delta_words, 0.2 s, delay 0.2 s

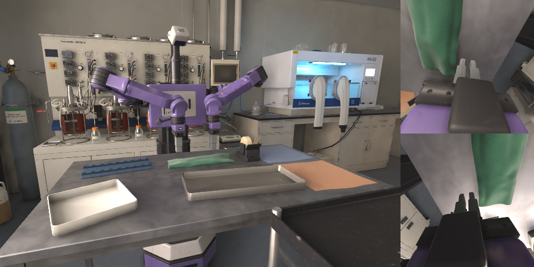R -103 279 999, 0 100 0, 28 0 -96, 11. L 60 277 1048, 0 100 0, -28 0 96, 12. Base. Camera 330, 0 20 98, 100 0 0

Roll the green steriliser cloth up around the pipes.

R right 17 up 3 near 32 tipaway 0 close 4 L left 11 up 3 near 41 tipaway 0 close 3 B500500500
